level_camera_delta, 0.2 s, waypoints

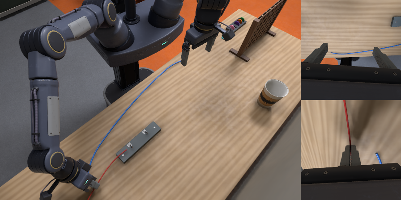R -183 754 142, 38 92 -10, -79 38 48, 2. L 171 541 544, 0 100 0, -81 0 -59, 110. Camera 788, 1 84 54, 100 -1 0

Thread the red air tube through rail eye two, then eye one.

R509500509500500500498 L500500500500500500500
